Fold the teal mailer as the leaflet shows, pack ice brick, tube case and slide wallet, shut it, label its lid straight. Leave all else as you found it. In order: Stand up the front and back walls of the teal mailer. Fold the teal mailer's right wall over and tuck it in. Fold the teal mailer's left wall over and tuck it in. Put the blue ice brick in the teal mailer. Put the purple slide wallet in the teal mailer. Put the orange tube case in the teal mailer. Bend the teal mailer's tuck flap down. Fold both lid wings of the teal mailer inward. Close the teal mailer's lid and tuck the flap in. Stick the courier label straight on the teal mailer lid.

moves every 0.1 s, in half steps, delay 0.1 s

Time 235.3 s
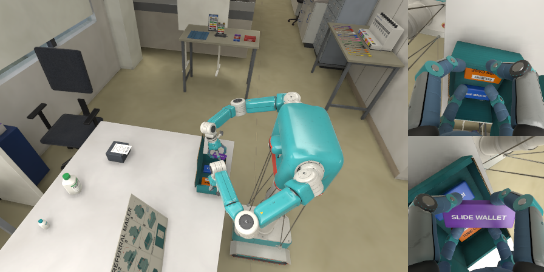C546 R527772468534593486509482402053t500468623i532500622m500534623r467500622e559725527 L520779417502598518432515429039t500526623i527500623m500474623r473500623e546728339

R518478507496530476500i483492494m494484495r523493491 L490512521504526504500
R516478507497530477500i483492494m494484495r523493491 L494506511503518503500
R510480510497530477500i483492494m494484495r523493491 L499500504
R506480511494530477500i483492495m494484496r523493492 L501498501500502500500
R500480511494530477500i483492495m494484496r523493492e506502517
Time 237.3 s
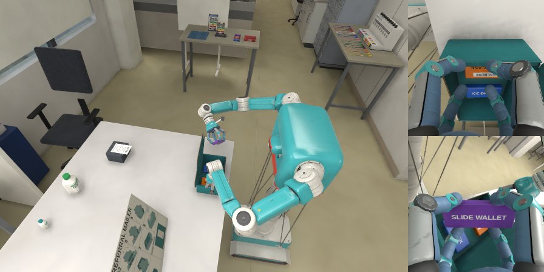C546 R526752478540546420409511461053t500468623i532500622m500534622r467500622e570735548 L518782421504598520420515442039t500526623i527500623m500474623r473500623e545730344

R484480513496530479500i483492495m494484496r523493492e517500526
R480480514494530477500i483492494m494484495r523493491
R476480515494530477500i483492494m494484495r523493491
R473480515497530477500i483492494m494484495r523493491
R472478514497532477500i483492495m494484496r523493492
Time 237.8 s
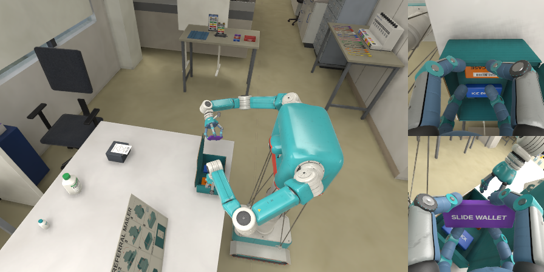C546 R520747482524536410406530487053t500468623i532500622m500534622r467500622e574736554 L518782421504598520420515442039t500526623i527500623m500474623r473500623e545730344

R473478513496532479500i483492495m494484496r523493492
R474478514494530477500i483492494m493484495r523493491
R474478514494530477500i483492494m493484495r523493491
R474478514496530479500i483492494m493484495r523493491
R474478514497530477500i483492495m493484496r523493492
